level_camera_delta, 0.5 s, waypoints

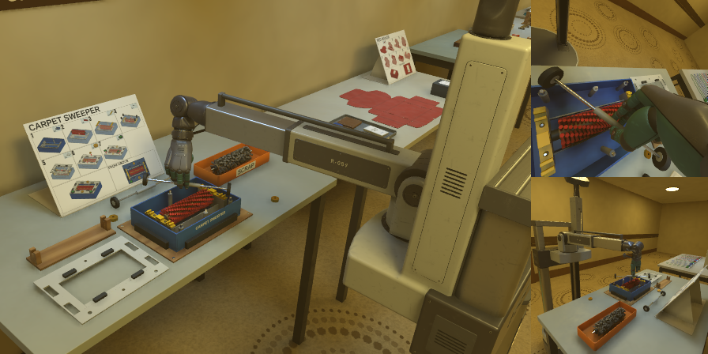R -188 785 1377, -4 97 24, 0 24 -97, 7, tips 15 36 121, 24 59 122, 6 58 122, -8 28 64, -17 31 57. Base. Camera 912, 4 48 88, 100 -8 0

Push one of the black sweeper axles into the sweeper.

R527502470509428499493t501513495i499493498m499493497r500500499l501500502 B500499500
